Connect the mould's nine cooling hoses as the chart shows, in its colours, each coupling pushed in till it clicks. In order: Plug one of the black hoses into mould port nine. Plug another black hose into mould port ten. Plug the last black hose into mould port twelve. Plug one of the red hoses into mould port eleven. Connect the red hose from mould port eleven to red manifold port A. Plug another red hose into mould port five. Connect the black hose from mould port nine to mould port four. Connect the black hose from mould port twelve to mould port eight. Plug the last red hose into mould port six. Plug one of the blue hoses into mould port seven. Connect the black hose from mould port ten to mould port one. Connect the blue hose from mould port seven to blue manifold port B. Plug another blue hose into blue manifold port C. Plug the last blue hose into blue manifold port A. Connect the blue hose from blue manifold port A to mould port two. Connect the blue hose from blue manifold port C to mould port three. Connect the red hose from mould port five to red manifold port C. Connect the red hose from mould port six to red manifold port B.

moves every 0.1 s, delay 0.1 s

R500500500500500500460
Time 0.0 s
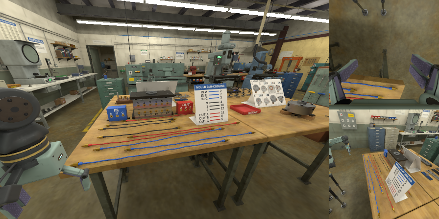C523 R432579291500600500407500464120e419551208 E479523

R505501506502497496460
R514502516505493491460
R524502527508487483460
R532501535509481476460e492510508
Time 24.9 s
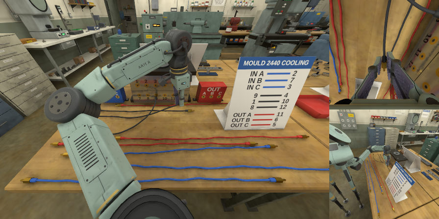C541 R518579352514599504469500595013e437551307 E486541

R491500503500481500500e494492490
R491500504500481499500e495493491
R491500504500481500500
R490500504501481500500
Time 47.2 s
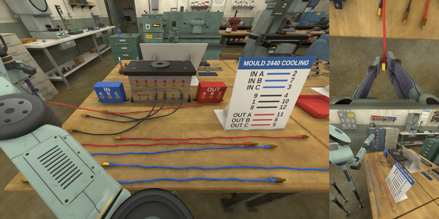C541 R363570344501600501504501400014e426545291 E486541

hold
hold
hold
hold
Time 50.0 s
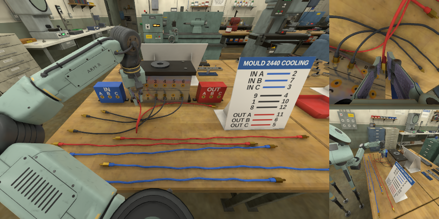C541 R470577355496599513410502457014e420547280 E486541

R554502506501517501500e520495530
R555501505501517501500e523495531
R555501505502517501500e525496531
R549505509502515500500e525499529
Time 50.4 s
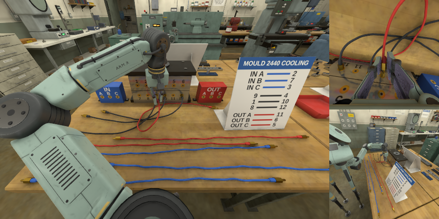C541 R494578357498599515402501480014e428545294 E486541

R538510513501511500500e522502525
R525514516501508500500
R512517518
R503514515
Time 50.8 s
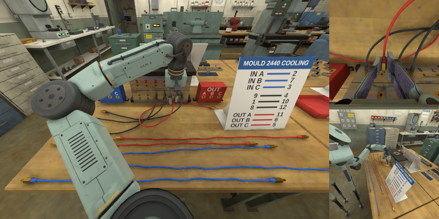C541 R511582362499599517400499498014e438545305 E486541

R500507507
hold
hold
hold
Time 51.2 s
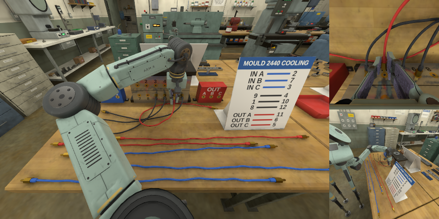C541 R512586366500598518400500499014e439548307 E486541

hold
hold
hold
hold
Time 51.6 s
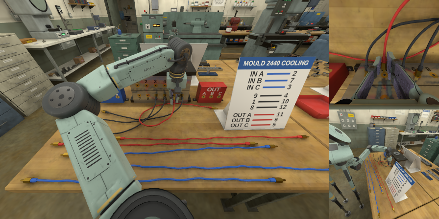C541 R512586366500598518400500499014e439547307 E486541

hold
hold
hold
hold
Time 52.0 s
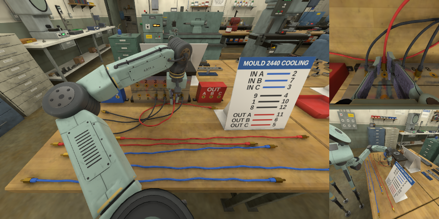C541 R512586366500598518400500499014e439547307 E486541

hold
R499501503
R498502506499499500500
R498501508
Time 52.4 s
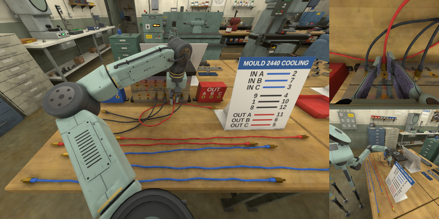C541 R512586366500598518400500499014e439548307 E486541

R499500507
R500498505
R500496503
R500495502
